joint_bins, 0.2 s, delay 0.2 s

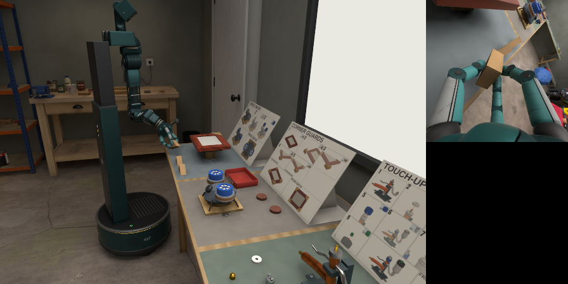R joints 90 -9 116 39 -66 48, 135 -434 66, -4 -88 -48, -95 -12 30, 22, tips 0 -33 158, 11 6 153, -11 6 153. Torso joints 665. Base. Camera -483 -1852 609, 51 80 -33, 85 -53 0

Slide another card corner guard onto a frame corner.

137 126 124 139 122 87 12 128 128 128 128 128 128 128 128 128 128 128 128 128
